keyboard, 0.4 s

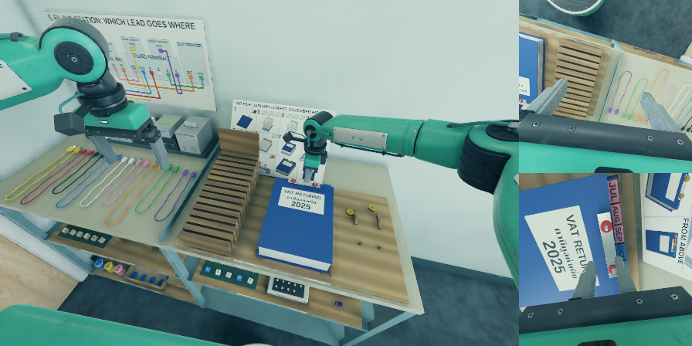R 174 553 543, 0 100 1, 24 -1 97, 28. L -259 302 343, 0 100 0, -99 0 16, 110. Base. Camera 681, 0 70 71, 100 0 0

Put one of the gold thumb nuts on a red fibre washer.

R> d86 f11 s42 z4
